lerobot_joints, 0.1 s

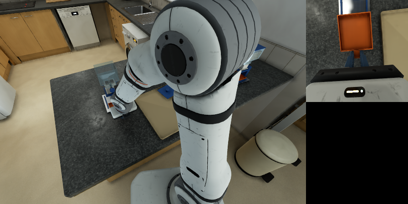R joints -37 11 133 -22 15 33, 427 246 1007, 35 14 -93, 39 -92 1, 17. Torso joints 539. Camera 2 142 1568, 66 -7 -74, -11 -99 0
{"j1.pos": -36.6, "j2.pos": 11.2, "j3.pos": 133.4, "j4.pos": -21.6, "j5.pos": 15.1, "j6.pos": 33.5, "grip.pos": 15, "t1.pos": 538.7}

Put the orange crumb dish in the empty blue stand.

{"j1.pos": -37.9, "j2.pos": 17.5, "j3.pos": 133.2, "j4.pos": -40.4, "j5.pos": 10.7, "j6.pos": 57.2, "grip.pos": 0, "t1.pos": 538.7}
